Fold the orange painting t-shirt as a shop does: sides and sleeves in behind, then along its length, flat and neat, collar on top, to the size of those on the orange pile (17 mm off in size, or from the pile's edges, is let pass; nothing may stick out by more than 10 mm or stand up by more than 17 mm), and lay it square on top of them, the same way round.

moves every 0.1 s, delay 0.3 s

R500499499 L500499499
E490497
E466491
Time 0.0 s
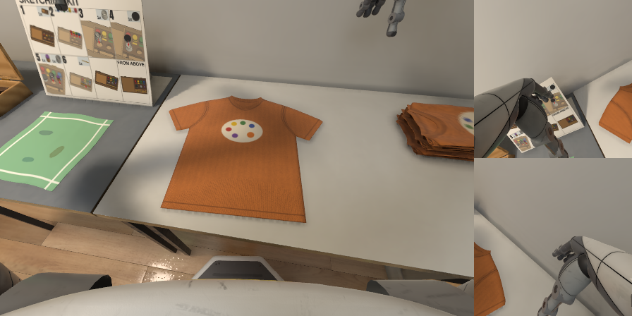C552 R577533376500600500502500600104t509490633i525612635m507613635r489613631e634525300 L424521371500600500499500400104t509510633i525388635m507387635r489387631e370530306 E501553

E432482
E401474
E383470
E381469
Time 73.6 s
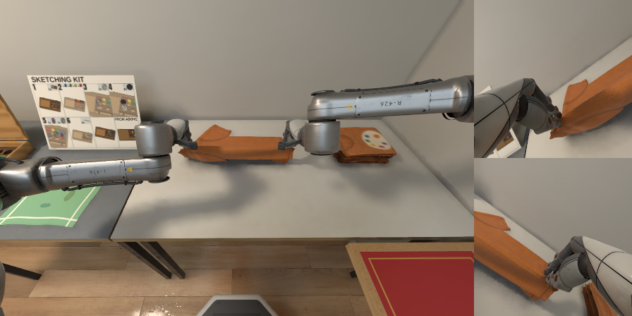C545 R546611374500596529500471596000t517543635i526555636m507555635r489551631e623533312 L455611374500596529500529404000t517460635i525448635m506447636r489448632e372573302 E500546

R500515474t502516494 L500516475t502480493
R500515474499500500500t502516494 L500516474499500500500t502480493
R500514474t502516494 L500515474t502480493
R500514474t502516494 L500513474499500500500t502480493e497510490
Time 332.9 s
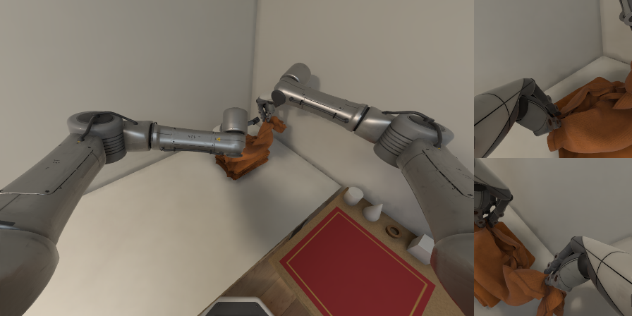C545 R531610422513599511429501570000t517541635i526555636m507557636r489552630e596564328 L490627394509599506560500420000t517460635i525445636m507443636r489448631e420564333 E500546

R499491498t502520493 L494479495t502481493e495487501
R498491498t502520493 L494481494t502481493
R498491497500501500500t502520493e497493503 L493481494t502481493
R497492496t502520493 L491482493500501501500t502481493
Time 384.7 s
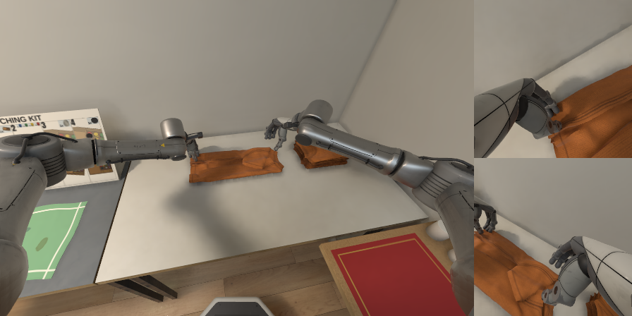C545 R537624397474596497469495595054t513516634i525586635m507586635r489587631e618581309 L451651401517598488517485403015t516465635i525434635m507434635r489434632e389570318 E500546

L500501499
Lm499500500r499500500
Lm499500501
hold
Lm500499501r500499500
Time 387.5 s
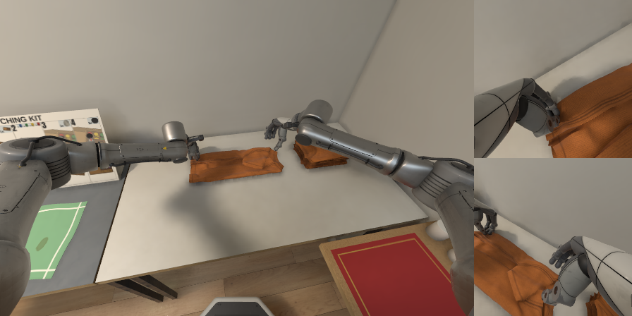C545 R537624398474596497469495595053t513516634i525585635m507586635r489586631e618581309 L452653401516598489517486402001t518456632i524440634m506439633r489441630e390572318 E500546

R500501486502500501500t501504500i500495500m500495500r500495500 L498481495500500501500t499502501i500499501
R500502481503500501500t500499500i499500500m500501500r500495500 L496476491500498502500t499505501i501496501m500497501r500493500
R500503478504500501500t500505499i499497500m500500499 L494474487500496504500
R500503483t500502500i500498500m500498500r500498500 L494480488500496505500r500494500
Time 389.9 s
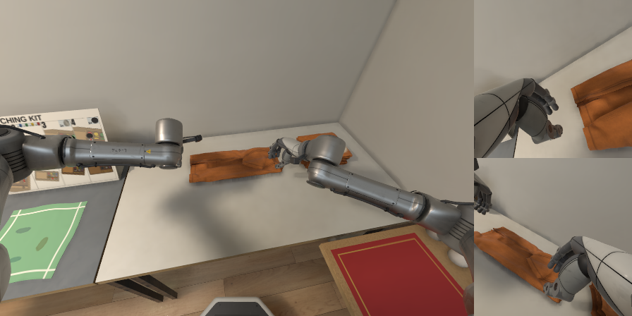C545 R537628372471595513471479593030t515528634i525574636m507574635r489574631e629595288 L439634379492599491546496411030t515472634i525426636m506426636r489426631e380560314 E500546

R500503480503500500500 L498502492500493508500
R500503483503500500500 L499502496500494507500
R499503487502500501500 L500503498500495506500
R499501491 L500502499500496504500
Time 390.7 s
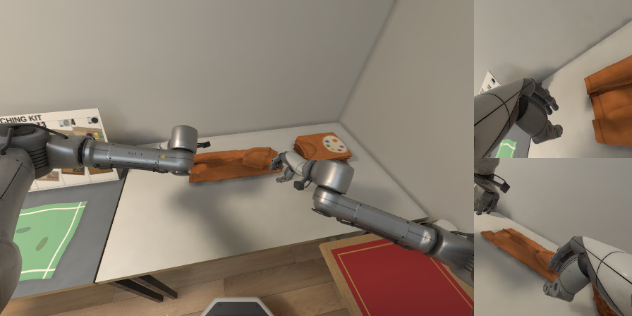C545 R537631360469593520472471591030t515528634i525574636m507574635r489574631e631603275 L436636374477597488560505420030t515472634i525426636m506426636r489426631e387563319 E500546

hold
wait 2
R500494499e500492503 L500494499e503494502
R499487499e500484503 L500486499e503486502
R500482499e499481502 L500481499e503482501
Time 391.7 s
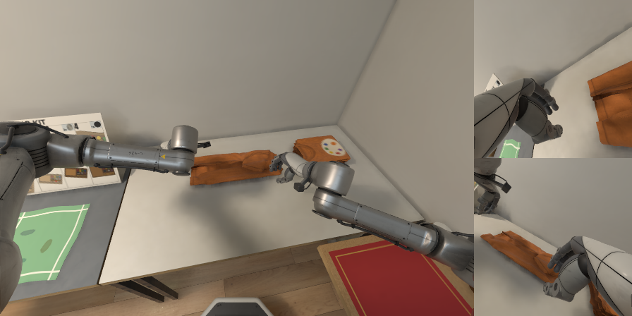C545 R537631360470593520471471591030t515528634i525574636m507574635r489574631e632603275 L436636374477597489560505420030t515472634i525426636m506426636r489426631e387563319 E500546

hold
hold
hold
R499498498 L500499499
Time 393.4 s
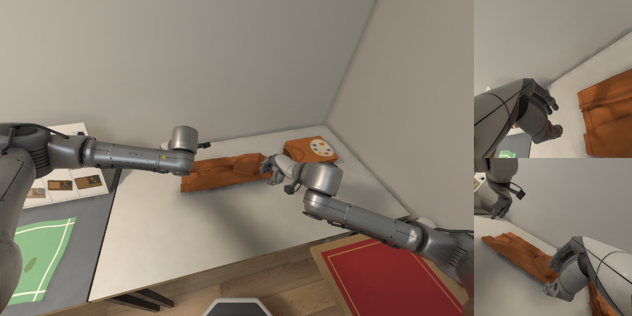C545 R526631357468593518465471589030t515528634i525574636m507574635r489574631e626607280 L436636374477597488560505420030t515472634i525426636m506426636r489426631e388563320 E500546

R479499492500496500500 B511498479
R478499491500495500500 B511498478
R477499490500495500500e489503511 B511498478
R477499490500495501500e488503511 B511498477
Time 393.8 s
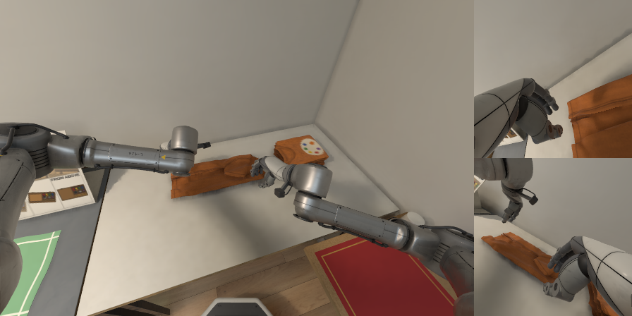C545 R517631354468593516460471587030t515528634i525574636m507574635r489574631e621609284 L436636374477597489560505420030t515472634i525426636m506426636r489426631e388563320 E500546

R477499489500495501500 B511498476
R477499488500495500500 B512497476
R477499488500495500500 B512497476
R477499488500495500500 B512498476
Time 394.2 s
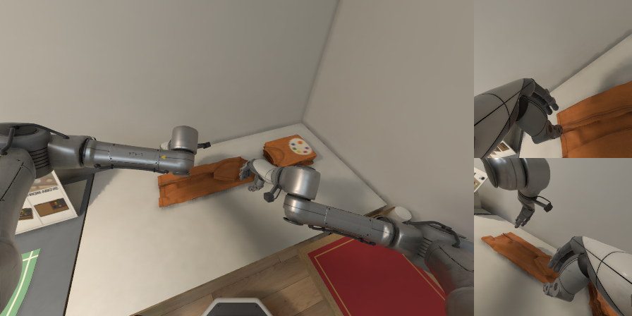C545 R507631350466593514454471584030t515528634i525574636m507574635r489574631e616612288 L436636374477597488560505420030t515472634i525426636m506426636r489426631e388563320 E500546

R478499487500495500500 B512498476
R477499486500495500500 B512498476
R478499486500496500500 B511498477
R480500486500496500500 B511498477
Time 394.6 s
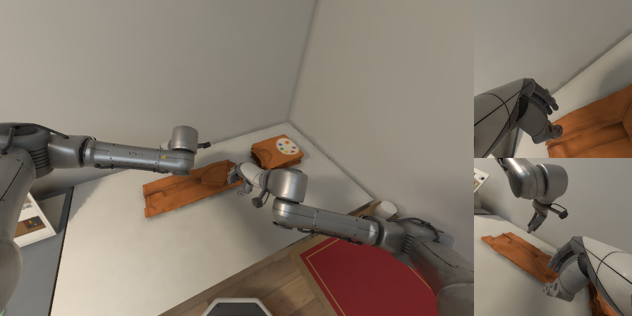C545 R496631344465593511448471580030t515528634i525574636m507574635r489574631e609614291 L436636374477597488560505420030t515472634i525426636m506426636r489426631e388563320 E500546

R480499486500495501500e488501508 B511498478
R481499487500495501500 B511498479
R482499488500496500500 B510498479
R483499487500496500500 B509498480
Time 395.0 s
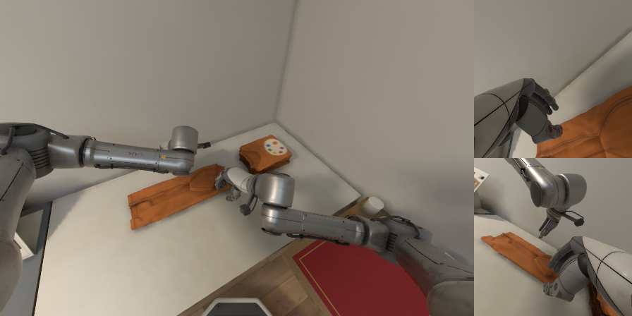C545 R488631339465593509443471577030t515528634i525574636m507574635r489574631e603617293 L436636374477597488560505420030t515472634i525426636m506426636r489426631e387563319 E500546

R484499487500496500500 B509498482
R486499488500497500500 B509498483
R487499489500497500500 B508498484
R488499490500497500500 B507499486
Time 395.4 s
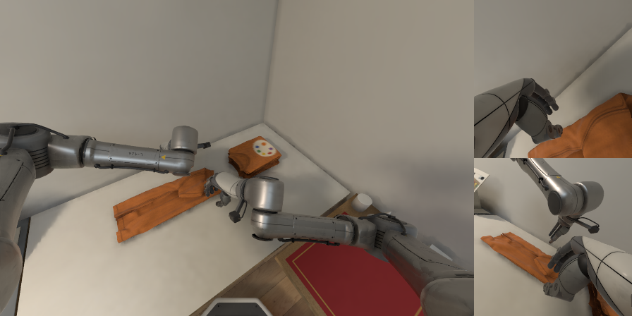C545 R479631333464593507438471572030t515528634i525574636m507574635r489574631e596618296 L436636374477597488560505420030t515472634i525426636m506426636r489426631e388563320 E500546

R490499490500497500500 B506499487
R491499491500497500500 B505499489
R493499492 B505499491
R494499493500499501500 B504499492
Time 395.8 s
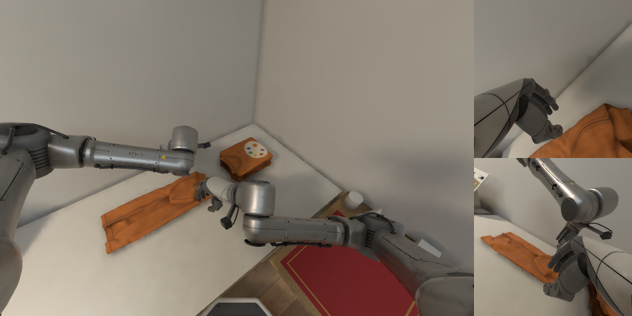C545 R474631329464593505435471570030t515528634i525574636m507574635r489574631e592619297 L436636374477597488560505420030t515472634i525426636m506426636r489426631e387563319 E500546

R496499495500499501500 B503499493
R497499496500499500500 B502500495
hold
hold
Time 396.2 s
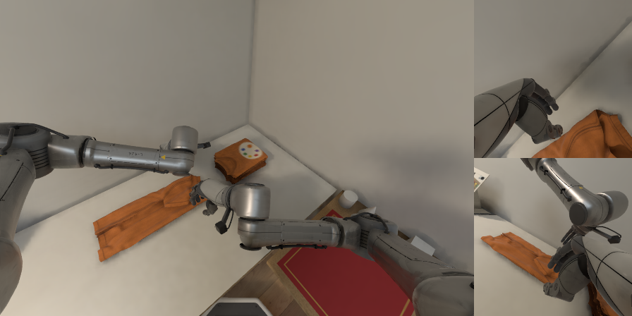C545 R470631326463593504433471568030t515528634i525574636m507574635r489574631e589620297 L436636374477597488560505420030t515472634i525426636m506426636r489426631e388563319 E500546

hold
hold
hold
Le502496502
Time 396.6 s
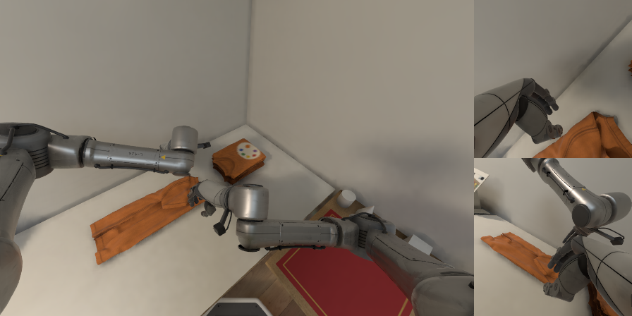C545 R469631326464593504432471567030t515528634i525574636m507574635r489574631e588620298 L436636374477597488560505420030t515472634i525426636m506426636r489426631e387563319 E500546

L501499499e506483507
Le508469510
Le511463511
Le515462512
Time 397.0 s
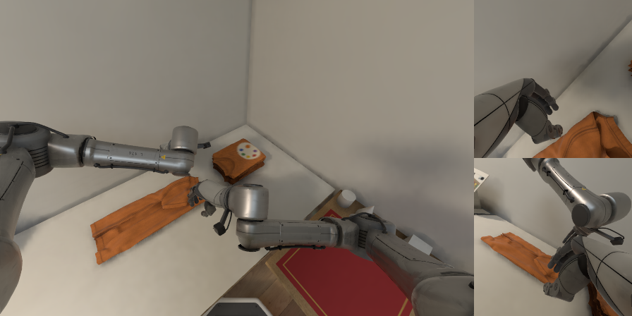C545 R469631326464593504432471567030t515528634i525574636m507574635r489574631e588620298 L436636374477597489560505420030t515472634i525426636m506426636r489426631e388560320 E500546

Le518463511
Le520465510
L501499499e515477507
L501500499e509493504
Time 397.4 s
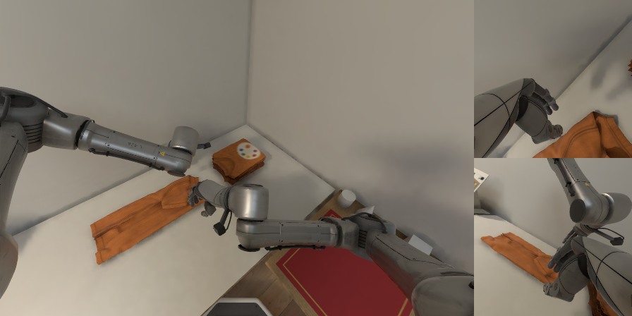C545 R469631326464593504432471567030t515528634i525574636m507574635r489574631e588620298 L436636374477597489560505420030t515472634i525426636m506426636r489426631e392547323 E500546

L501504500
L501508500
L502511500
L503514500
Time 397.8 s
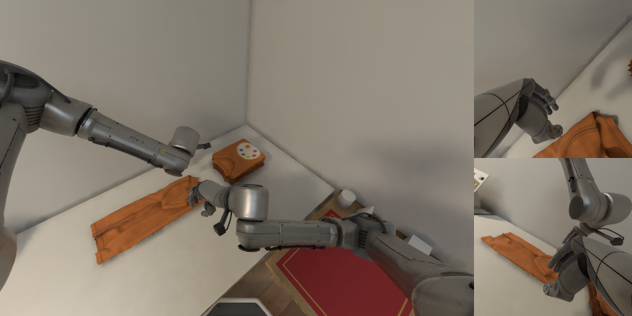C545 R469631326464593504432471567030t515528634i525574636m507574635r489574631e588620298 L436637374477597489560505420030t515472634i525426636m506426636r489426631e398538326 E500546

L503517501
L503519501
L503520500e509515505
L502521500
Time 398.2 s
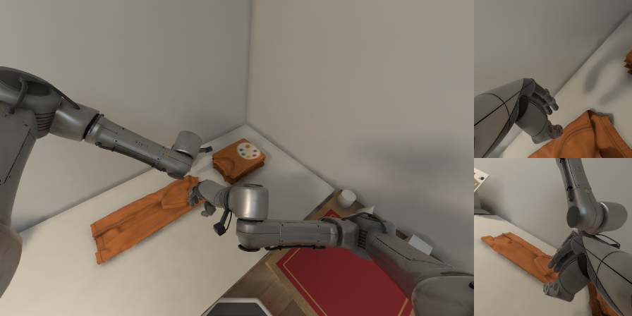C545 R469631326464593504432471567030t515528634i525574636m507574635r489574631e588620298 L437643375477597488560505420030t515472634i525426636m506426636r489426631e399541327 E500546

L502520500
L501518499
L500514499e508509503
L501511499500500500500e510504504
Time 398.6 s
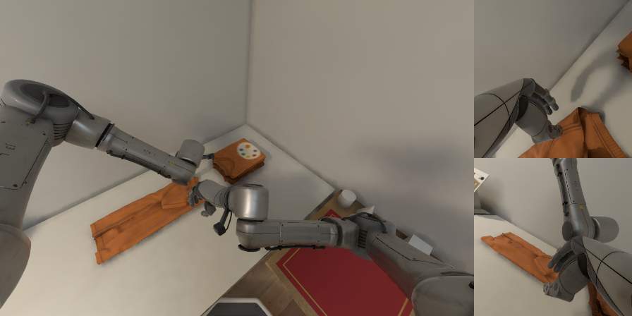C545 R469631326464593504432471567030t515528634i525574636m507574635r489574631e588620298 L438653375477597488560505420030t515472634i525426636m506426636r489426631e403549329 E500546

L501507499e509502504
L501504499e507500503
L501501499e507498503
L500499499
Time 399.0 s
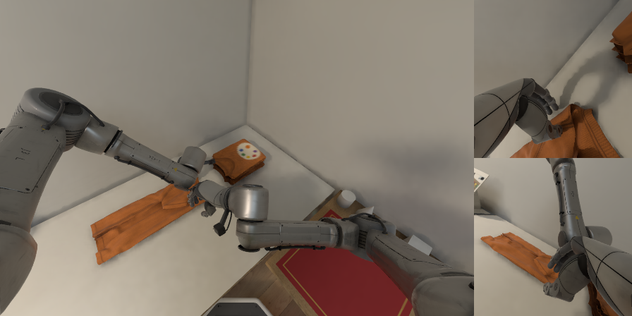C545 R469631326464593504432471567030t515528634i525574636m507574635r489574631e588620298 L438659375476596488560505420030t515472634i525426636m506426636r489426631e406552330 E500546

hold
hold
hold
Le505496502
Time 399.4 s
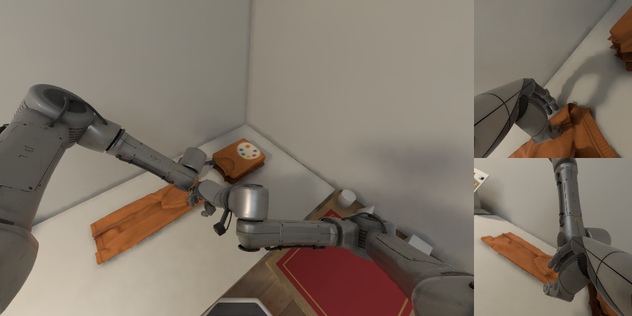C545 R469631326464593504432471567030t515528634i525574636m507574635r489574631e588620298 L438659375477596488560505420030t515472634i525426636m506426636r489426631e407551331 E500546

Le512490505
L501499499e517487507
L501499499e513491506
L500500499
L500502499
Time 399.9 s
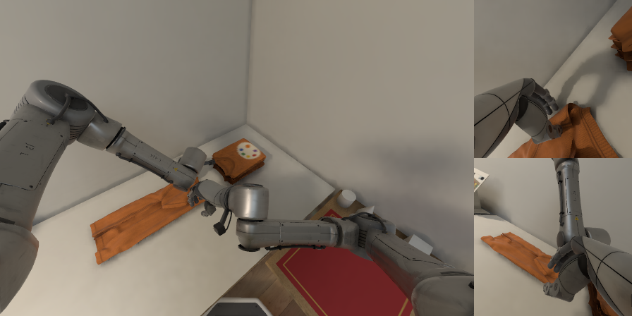C545 R469631326464593504432471567030t515528634i525574636m507574635r489574631e588620298 L438659375477597488560505420030t515472634i525426636m506426636r489426631e411546332 E500546

L500502499
hold
hold
hold
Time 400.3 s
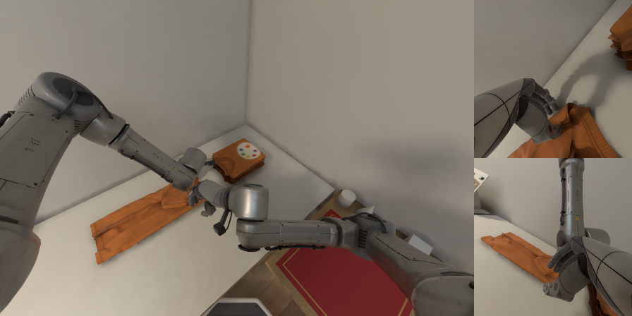C545 R469631326464593504432471567030t515528634i525574636m507574635r489574631e588620298 L438660375477596488560505420030t515472634i525426636m506426636r489426631e412546333 E500546

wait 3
L501500499
hold
L500500499
Lt500501500
hold
hold
Lt500499501i500503500m500503500r500502500
Lt501496501i500506500m500506500r500505500
Li500506500r500505500
Lt501494500i500506500m500506500r500505500
Lt501493500i500506500m500506500r500505500
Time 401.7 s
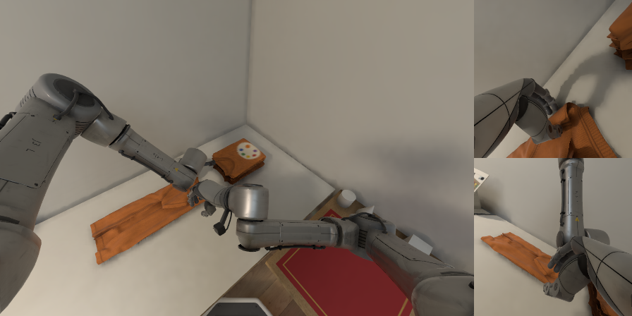C545 R469631326464593504432471567030t515528634i525574636m507574635r489574631e588620298 L438660375477596488560505420027t515471634i525428636m506428636r489427631e412546333 E500546

Lt501493500i500506500m500506500r500505500
Lt501493500i500506500m500506500r500505500
Lt501493499i500507499m500506499r500505500
Lt501492499i500507499m500506499r500505500
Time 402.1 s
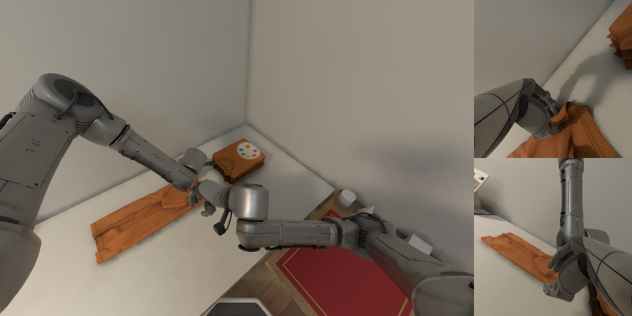C545 R469631326464593504432471567030t515528634i525574636m507574635r489574631e588620298 L438660375477596488560505420014t516466635i525436636m506436636r489434631e412546333 E500546

L500499499t501492499i500506499m500506499r500506500
Lt501497499i499506499m500505500r500506500
Li499507499m500506500r500506500
L500500499t501494498i499504499m500502499r500506500
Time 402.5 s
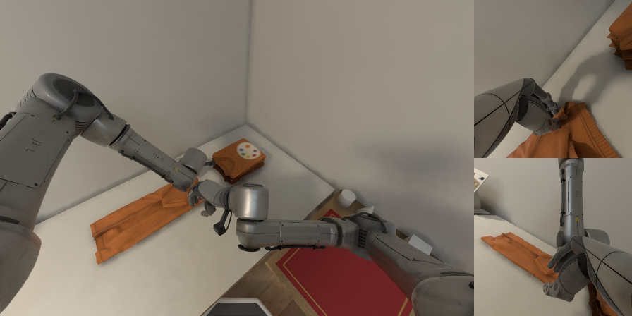C545 R469631326464593504432471567030t515528634i525574636m507574635r489574631e588620298 L438660375477596488560505420003t516461635i526442636m506442636r489440632e412546333 E500546

Lt502487497i498504498m500502498
Lt502481495i497507497m500503497
Lt503478493i497510496m499506497
Lt502480493
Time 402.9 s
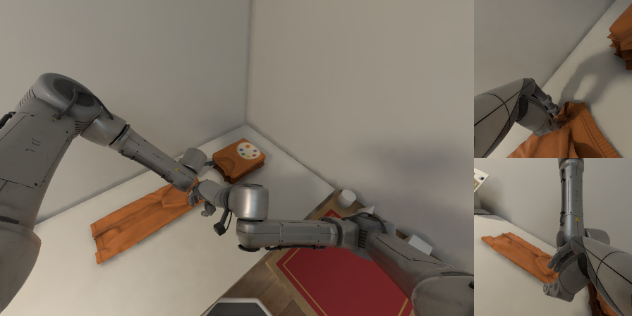C545 R469631326464593504432471567030t515528634i525574636m507574635r489574631e588620298 L438660375477596488560505420001t516462635i526445636m507445637r489447632e412546333 E500546

L500500500t502481493
Lt502481493
L500500499t502481493
Lt502481493
Lt502481493
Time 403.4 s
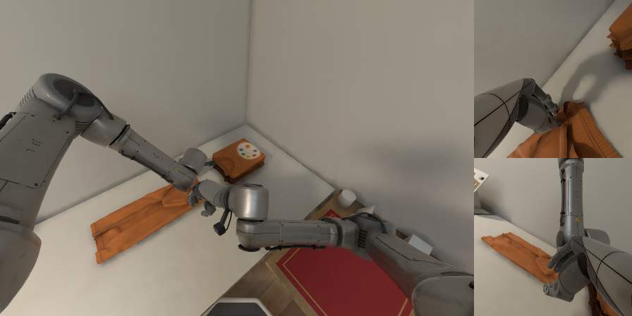C545 R469631326464593504432471567030t515528634i525574636m507574635r489574631e588620298 L438660375477596488560505420000t517458635i525442636m506443636r489449632e412546333 E500546

Lt502481493
Lt502481493
Lt502481493
Lt502481493
Lt502481493
Lt502481493
Lt502481493
Lt502481493
Lt502481493
Lt502481493
Lt502481493
Rt500501500i500499499m500499500r500499500 Lt502481493
R500500499 Lt502481493e499506500
R499501500i500499500 L500500500499500499500t502481493e494508498
R498502502499500499500 L500500500497500498500t502481493e492507497
R497503503 L499499500496500497500t502481493e490504496
R496504504498500499500 L499499500494500495500t502481493
R495505505498500498500 L499498501492500494500t502481493
R494506507498500498500 L498497501491500493500t502481493
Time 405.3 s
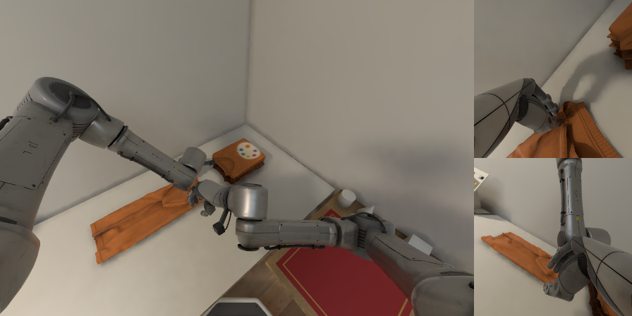C545 R469632326464593503432472568028t515529634i525573635m507573635r489573631e587620299 L438660375478596485560501420000t517458635i525442636m506443636r489449632e408548331 E500546

R493508509498500498500 L499497501490500492500t502481493
R492508509497500498500 L499497501490500492500t502481493
R492508510497500498500 L499497501490500492500t502481493
R492508511498500498500 L498497501489500492500t502481493
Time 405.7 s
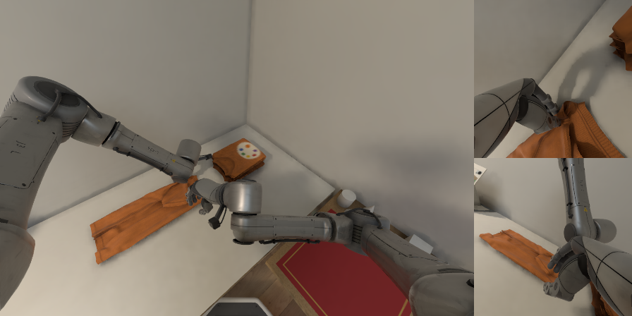C545 R466634329467594500431476568028t515529634i525572635m507573635r489573631e584619302 L438660375488596473560486421000t517458635i525442636m506443636r489449632e405546330 E500546

R491508511498500498500 L499496502490500492500t502481493
R490508512498500498500 L499497501491500492500t502481493
R489508513497500498500 L500497500492500494500t502481493
R489508513497501498500 L500498500496500497500t502481493
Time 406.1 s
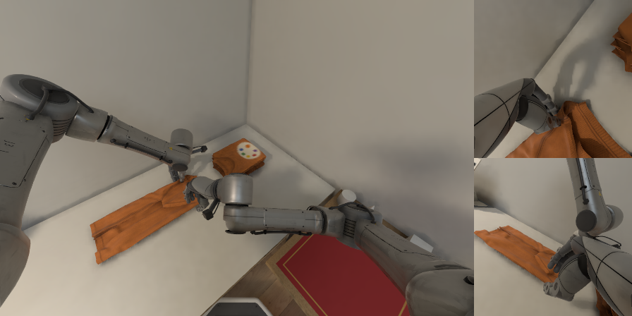C545 R462639334470595495430482569028t515529634i525572635m507573635r489573631e580617305 L438659375499591458557466425000t517458635i525442636m506443636r489449632e402545329 E500546

R489507513498501498500 L501498500499500499500t502481493
R490507513498500498500 Lt502481493
R491506511 Lt502481493
R493505509499500499500 Lt502481493
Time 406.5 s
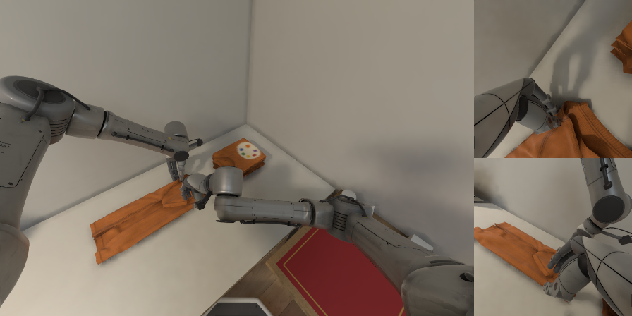C545 R457643340473596491430487570028t515529634i525572635m507573635r489573631e573615309 L438658376506586450554455429000t517458635i525442636m506443636r489449632e402546328 E500546

R495503507 Lt502481493
R497501504 Lt502481493
R499501502500500500500 Lt502481493
Lt502481493
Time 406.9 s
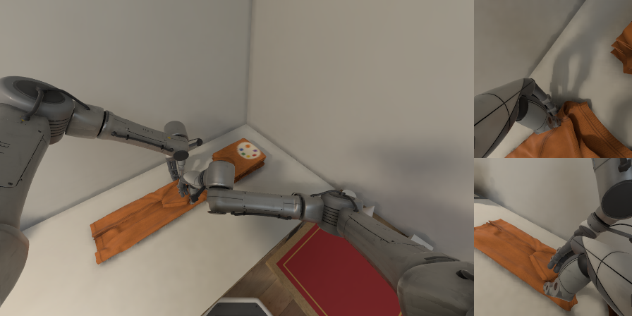C545 R453646345476596488429491570028t515529634i525572635m507573635r489573631e569613311 L438658376506586450554455429000t517458635i525442636m506443636r489449632e402546328 E500546

Lt502481493
Lt502481493
Lt502481493
Rt500501500i500499500m500499500r500498500 Lt502481493
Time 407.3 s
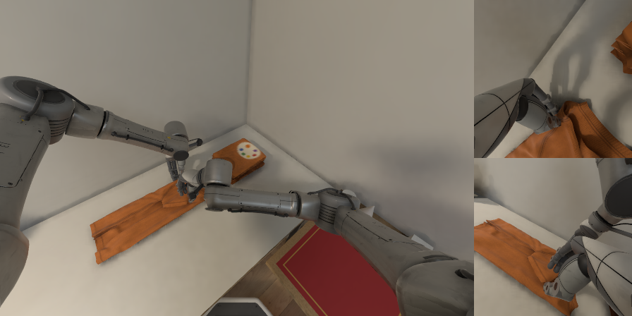C545 R453646346476596488429491570028t515529634i525572635m507573635r489573631e568612311 L438658376506586450554455429000t517458635i525442636m506443636r489449632e402546328 E500546

R500500500500501500500t500503499i500498499m500500501 Lt502481493
R499502500t501508498i500495499m500499500e498497501 Lt502481493
R499505499t499500500i501500500m500501500 Lt502481493
R499508500t500504500i500498500m500499500 Lt502481493
R498511500t500508498i499496499m500497499 Lt502481493
R498512500500500500500t500499500i499500500m500499500 Lt502481493
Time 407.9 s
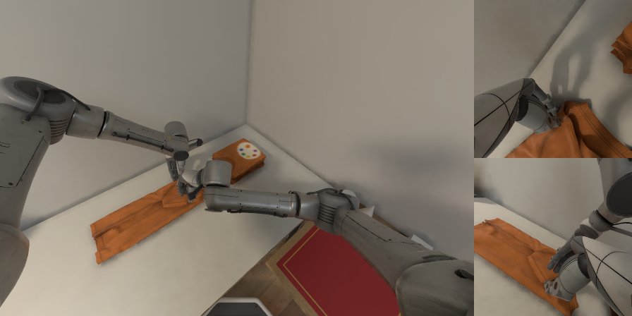C545 R452648346476596488430491571021t516534633i525569635m506572635r489571631e568613311 L438658376506586450554455429000t517458635i525442636m506443636r489449632e402546328 E500546

R498513500t499494501i500503501 Lt502481493
R499513500i501504501 Lt502481493
R500512499 Lt502481493
R501510499 Lt502481493
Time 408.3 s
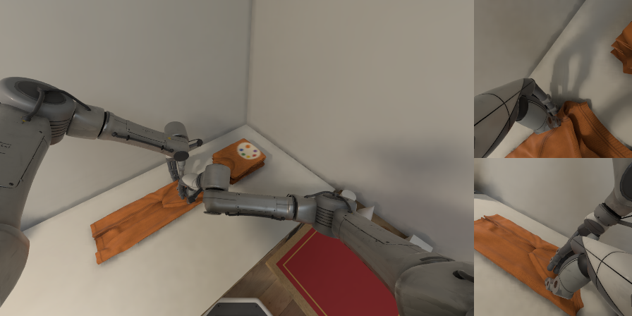C545 R451654347476596488430492571021t516533633i524569635m506571635r489571631e566615310 L438658376506586450554455429000t517458635i525442636m506443636r489449632e402546328 E500546

R501506499 Lt502481493
R501503499 Lt502481493
Lt502481493
Lt502481493
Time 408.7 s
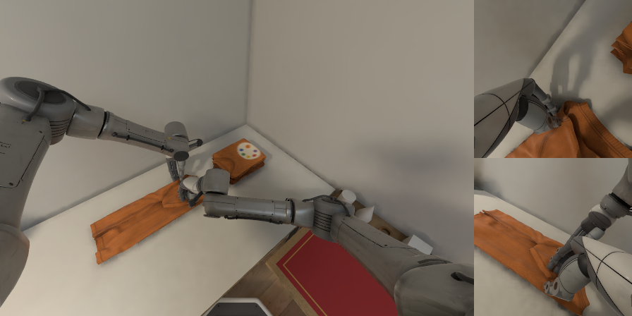C545 R451659347476596488430492571025t515530634i525571635m507571635r489571631e565617308 L438658376506586450554455429000t517458635i525442636m506443636r489449632e402546328 E500546

Lt502481493
Lt502481493
Lt502481493
R501501499 Lt502481493
R501503499 Lt502481493
R500503499 Lt502481493
R500503499 Lt502481493
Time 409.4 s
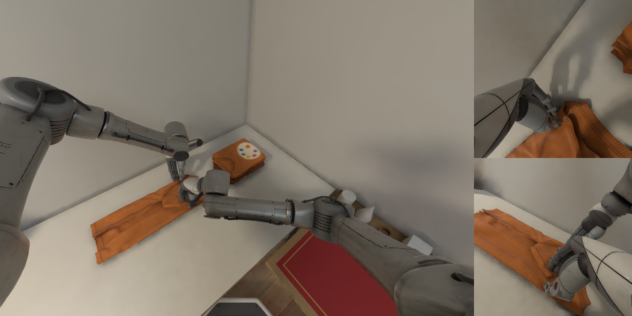C545 R451659347476596488430492571025t515530634i525571635m507571635r489571631e565617308 L438658376506586450554455429000t517458635i525442636m506443636r489449632e402546328 E500546

R501503499 Lt502481493
Rm500500501 Lt502481493
Rr499501500 Lt502481493
Lt502481493
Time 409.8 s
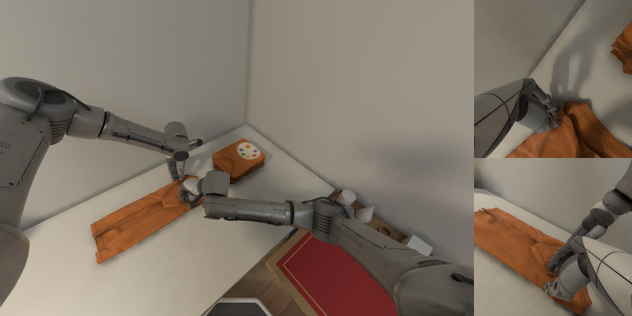C545 R451660347476596488430491571025t515530634i525571635m507571634r489571631e565617307 L438658376506586450554455429000t517458635i525442636m506443636r489449632e402546329 E500546

Lt502481493
R501503499r500501500 Lt502481493
Lt502481493
Lt502481493
Rt500501501m500501502r500502501 Lt502481493
Lt502481493
Rt500502500i500499500m500499501r500499500 Lt502481493
R501503499t501505499i500496500m500496500r500495500 Lt502481493
R500503500t501507499i500496500m500495500 Lt502481493
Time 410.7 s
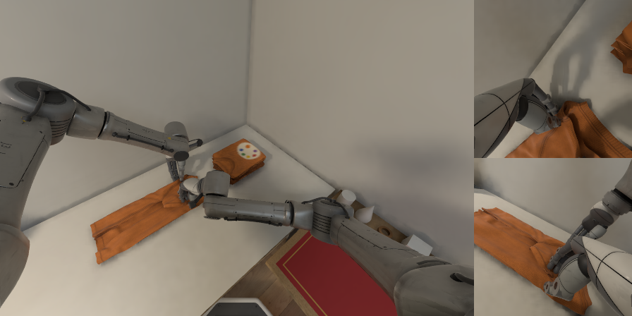C545 R450660347476596489430491571025t515530635i525571635m507570635r488572631e565617307 L438658376506586450554455429000t517458635i525442636m506443636r489449632e402546329 E500546

R500503500t501505500i500495500r500495500 Lt502481493
R500502500t501504500i500495500m500496500r500495500 Lt502481493
R500502500t501504500i500495500m500496500r500495500 Lt502481493
R500503500t501504500i500495500m500496501r500495500 Lt502481493
R500503500t501504500i500495500m500497501r500495500 Lt502481493
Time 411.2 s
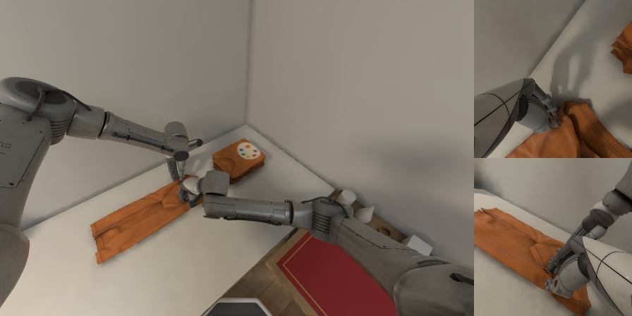C545 R450660348476596489430491571014t516536634i525566635m507566635r489566631e564617308 L438658376506586450554455429000t517458635i525442636m506443636r489449632e402546329 E500546

R501503500t501505500i500495500m500496501r500495500 Lt502481493
R501503500t501505500i500495500m500496501r500495500 Lt502481493
R500503500t501506500i500494500m499496501r500495500 Lt502481493
Rt501507499i500494499m499501500r500494500 Lt502481493
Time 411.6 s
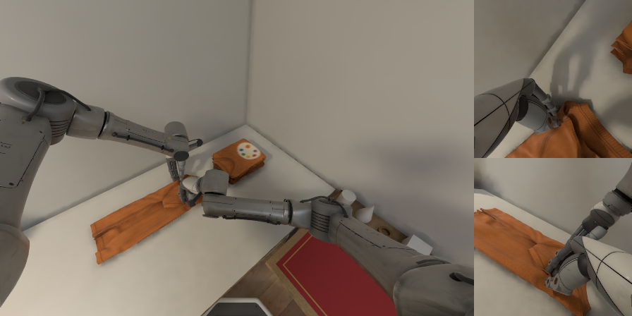C545 R449660348476596489430491571006t517539635i525560636m507562635r489560631e564617308 L438658376506586450554455429000t517458635i525442636m506443636r489449632e402546329 E500546

Rt501506499m500499500r500494500 Lt502481493
R502503499t501511497i498495498m500497499 Lt502481493
Rt502516494i497492497m500495499 Lt502481493
Rt502520492i497489496m500495498 Lt502481493
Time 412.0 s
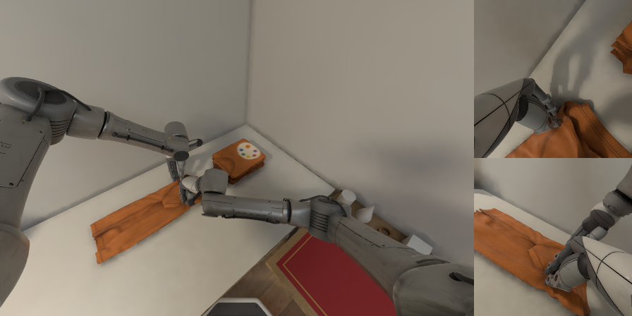C545 R449660349476596488430491571000t517541636i526555636m506559635r489555632e563617308 L438658376506586450554455429000t517458635i525442636m506443636r489449632e402546329 E500546

Rt502519493 Lt502481493
R502502499t502518494 Lt502481493
Rt502518494 Lt502481493
Rt502518494 Lt502481493
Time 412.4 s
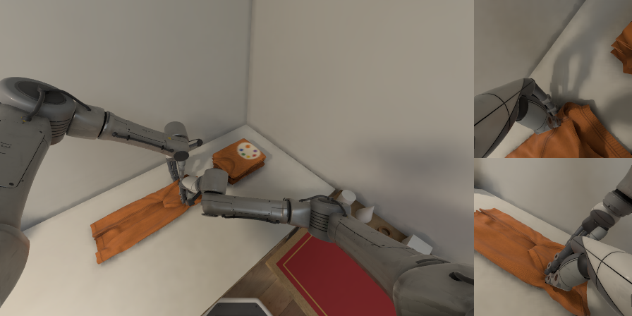C545 R449660349476596488430491571000t517544635i526556636m507556634r489552632e563616308 L438658376506586450554455429000t517458635i525442636m506443636r489449632e402546329 E500546

Rt502518493m499497499 Lt502481493
Rt502518493m499496499 Lt502481493
Rt502518493i496488495 Lt502481493
R502501499500500500500t502518493 L500498499t502481493
R502499499501500499500t502518493 L500496499501500499500t502481493
R501496498502500498500t502517493 L500493498502500498500t502481493
R501493498504500498500t502517493 L500490498503500496500t502481493
